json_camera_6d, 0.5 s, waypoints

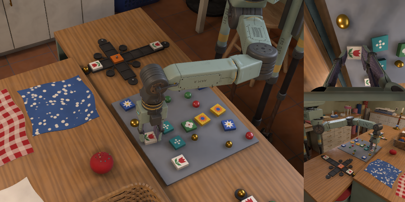R -7 109 1306, -5 69 73, 94 -21 26, 39. Camera 1054, 5 -69 -73
{"arm": {"position": [-0.007, 0.109, 1.306], "rotation": [-0.331, -0.697, 0.636, 0.942, -0.207, 0.264], "gripper": 0.039}}

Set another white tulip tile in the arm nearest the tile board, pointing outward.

{"arm": {"position": [-0.015, 0.062, 1.307], "rotation": [-0.181, -0.719, 0.671, 0.982, -0.098, 0.161], "gripper": 0.030}}
